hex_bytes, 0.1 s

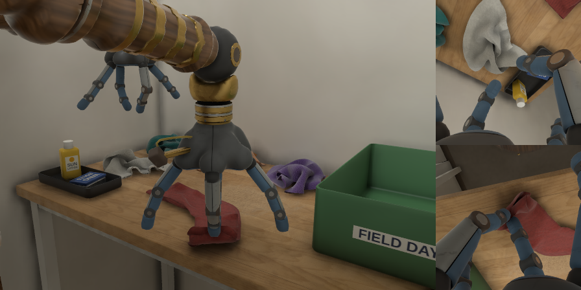R -6 284 576, 0 100 3, 4 -3 100, 0, tips 0 -9 181, 116 0 177, 0 10 183, -116 0 177. L -231 140 993, 0 100 0, 69 1 -72, 41, tips 0 30 179, 146 0 158, 0 -30 179, -144 0 160. Base. Camera 339, 0 25 97, 100 0 0

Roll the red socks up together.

80980880781D801800FFF800800800800800800800800800800800800800800800800800800CB1800800800800800800800800800800800800800800800
